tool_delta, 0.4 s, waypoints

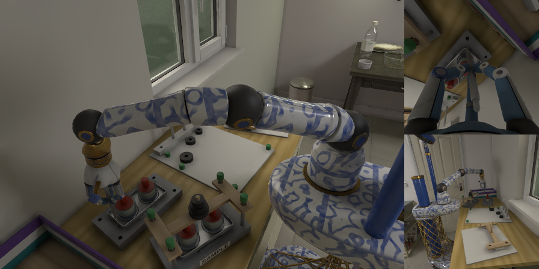R -286 555 497, -12 99 7, -90 -13 40, 7, tips 0 -12 146, 9 5 146, -11 6 146. Base. Camera 744, -3 58 82, 100 5 0

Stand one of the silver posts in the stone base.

R520486564501501499493t500507496i490496495m510494494 B500500500
